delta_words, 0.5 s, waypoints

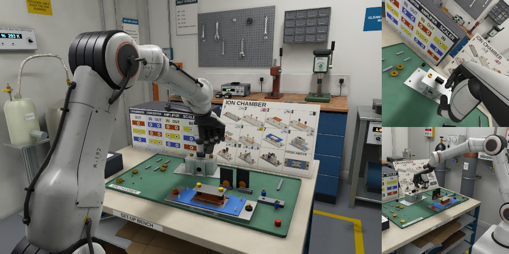R 41 383 981, 0 100 -1, 34 1 94, 11, tips 24 44 155, 25 89 156, 9 62 105, -14 57 94, -30 56 84. Base. Camera 491, -1 27 96, 100 3 0

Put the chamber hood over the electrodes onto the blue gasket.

R left 10 down 1 away 54 tipaway 1 ccw 2 close 1t500500500i500499500m500500500r500500500l500501499
